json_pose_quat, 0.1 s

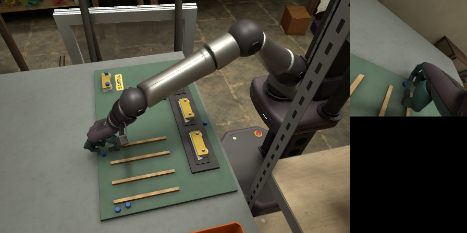R 763 152 26, 0 0 -100, 98 -18 0, 13, tips 17 27 106, 17 67 108, 7 43 74, -10 40 66, -21 39 60. Base. Camera 655 669 737, -15 -65 -75, -97 23 1
{"arm": {"position": [0.763, 0.152, 0.026], "rotation": [0.001, 0.768, 0.641, 0.001], "gripper": 0.013, "thumb": [0.017, 0.027, 0.106], "index": [0.017, 0.067, 0.108], "middle": [0.007, 0.043, 0.074], "ring": [-0.010, 0.040, 0.066], "little": [-0.021, 0.039, 0.060]}, "base": [0.000, 0.000, 0.000]}

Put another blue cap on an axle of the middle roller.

{"arm": {"position": [0.765, 0.154, 0.023], "gripper": 0.011, "thumb": [0.018, 0.030, 0.106], "index": [0.018, 0.064, 0.107], "middle": [0.007, 0.043, 0.073], "ring": [-0.010, 0.040, 0.065], "little": [-0.021, 0.039, 0.059]}}
